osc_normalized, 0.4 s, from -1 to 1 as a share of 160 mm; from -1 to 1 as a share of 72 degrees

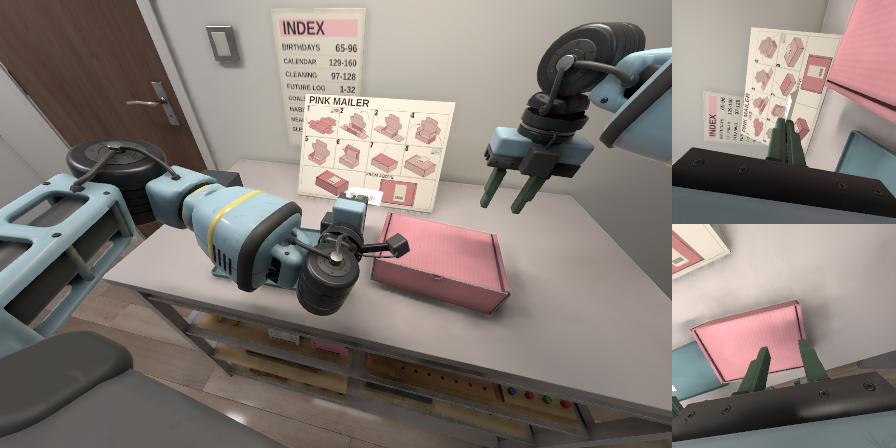R 621 -150 182, 0 -1 -100, -2 -100 1, 40. L 575 99 155, 99 3 -12, -12 1 -99, 0. Base. Camera 215 27 426, 70 24 -67, 33 -95 0

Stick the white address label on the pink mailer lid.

[0.000, 0.000, 0.000, 0.000, 0.000, 0.000, 0.27, -0.107, -0.718, -0.023, 0.000, 0.000, -0.040, 0.98, 0.000, 0.000, 0.000]
